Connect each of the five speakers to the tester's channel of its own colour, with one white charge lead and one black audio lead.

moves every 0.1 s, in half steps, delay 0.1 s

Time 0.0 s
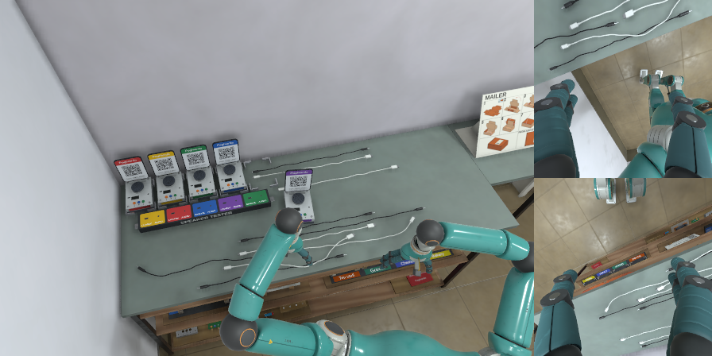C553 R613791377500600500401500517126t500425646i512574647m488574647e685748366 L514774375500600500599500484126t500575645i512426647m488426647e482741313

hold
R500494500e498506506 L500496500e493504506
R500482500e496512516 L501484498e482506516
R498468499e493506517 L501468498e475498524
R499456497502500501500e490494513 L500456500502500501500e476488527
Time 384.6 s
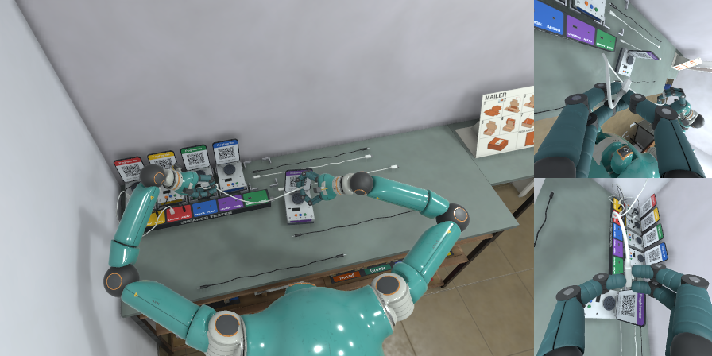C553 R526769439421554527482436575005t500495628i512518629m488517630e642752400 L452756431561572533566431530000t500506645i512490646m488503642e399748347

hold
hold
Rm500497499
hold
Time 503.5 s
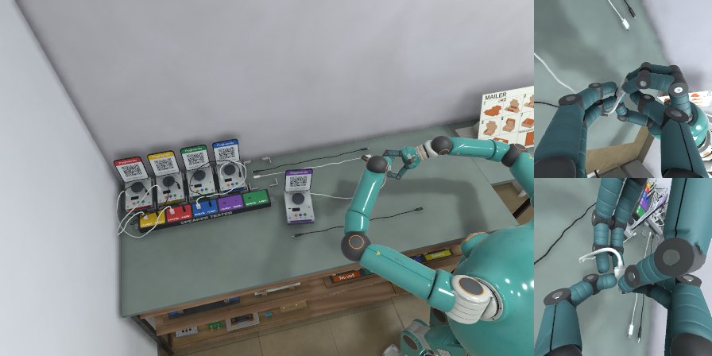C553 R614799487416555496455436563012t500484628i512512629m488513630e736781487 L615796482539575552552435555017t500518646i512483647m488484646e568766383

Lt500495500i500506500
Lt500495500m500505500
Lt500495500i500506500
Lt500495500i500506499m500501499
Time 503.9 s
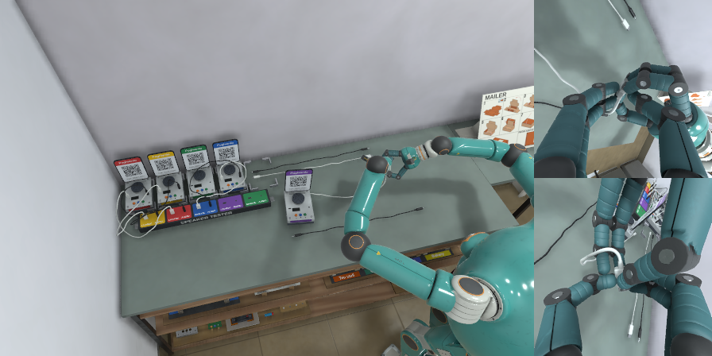C553 R614799488416555496455436563012t500484628i512513630m488513630e736780487 L615796482539575552552435555009t500514646i512488647m488487647e568766383

Lt500495500i500502499
Lt500495500
Lt500499499i500502499
Lt500489494i500512496m500509497
Lt500478487i500521491m500518492
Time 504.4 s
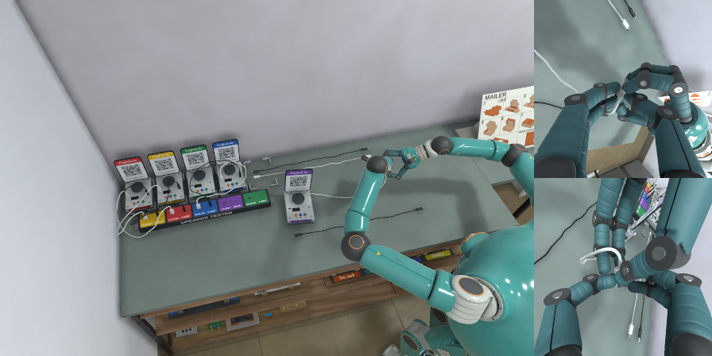C553 R614799487416555496455436563012t500484628i512513630m488513630e736781487 L615796482539575553552435555004t500509646i512488647m488487647e568766383

Lt500471481i500527486m500525488
hold
Lt500474483
Ri500496498 Lm500513493
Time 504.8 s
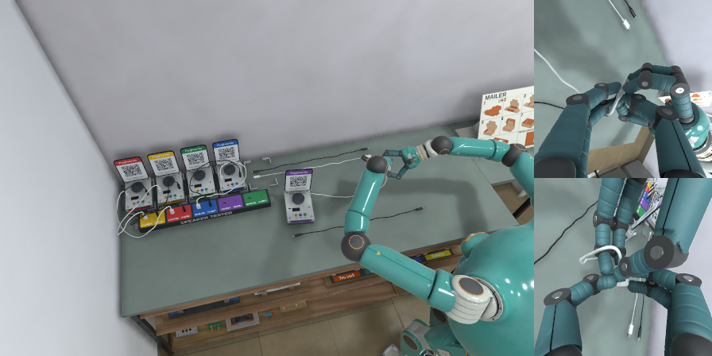C553 R614799487417555496455436563012t500484628i512513630m488513630e736780487 L615796482539576552552435555000t500505643i512490647m488498642e568766383

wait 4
Rt500503499i500497498m500497499
Rt500501500i500499500m500499500
Rt500499500i500501500m500501500
Rt500498500i500502500m500502500
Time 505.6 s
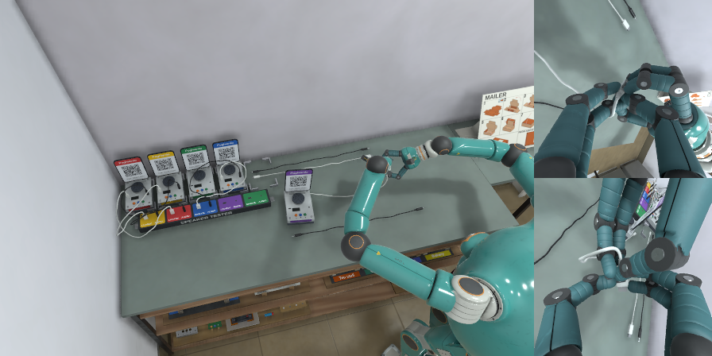C553 R614799487417555496455436563012t500484628i512513630m488513630e736780487 L615796482539575553552435555000t500505643i512489647m488500641e568766383

Rt500497500i500504500m500504500
Rt500495500i500505500m500505500
hold
Rt500498500i500504500m500503500
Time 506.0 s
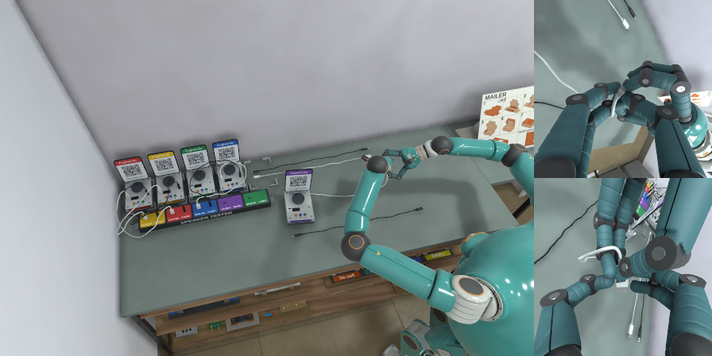C553 R614799488417555496455436563022t500479628i512518630m488518630e736781487 L615796482539575553552435555000t500505643i512490647m488500641e568766383

Rm500502500
Rt500500501
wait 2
R509504510499500502500
R516506518
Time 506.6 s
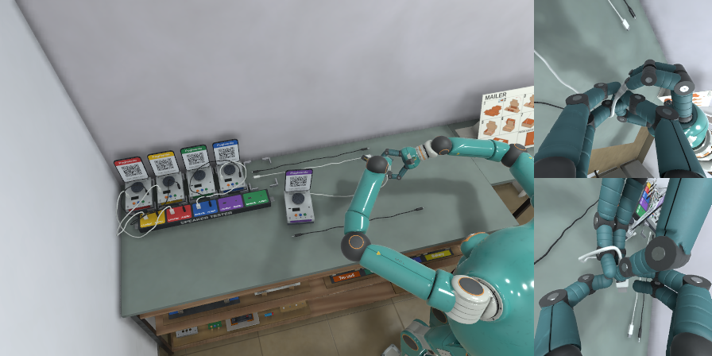C553 R614799488416555496455436563025t500478629i512520631m488520630e736781487 L615796482539575553552435555000t500505643i512490647m488500641e568766383

R517506521493502506500
R514504517487502510500 L500496500
R515506515483504508500 L493478501
R513502516483504508500t500496500i500504500m500505500 L486454503e499468502
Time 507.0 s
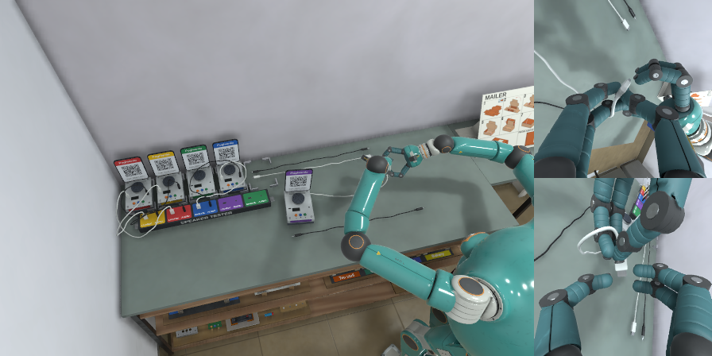C553 R617801492414550494459438567025t500478629i512520631m488520630e740783486 L615796482539575552552435555000t500505643i512489647m488500641e568766383

R513498516485504509500t500494500i500507500m500507500 L477428503504502502500
R515498515485502509500t500494500 L468410504509502504500
R514494513483502510500i500504500 L459402504517502507500
R510490511483504510500 L455404504520504509500
